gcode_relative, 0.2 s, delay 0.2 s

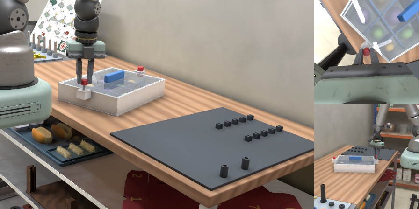R 343 96 99, -1 0 -100, 93 -36 -1, 20. Base. Camera -457 -1086 499, 65 69 -31, 74 -66 8

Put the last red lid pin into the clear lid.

G91 G1 X0.3 Y-0.7 Z-6.9 A0.0 B0.0 C0.0 S0.3
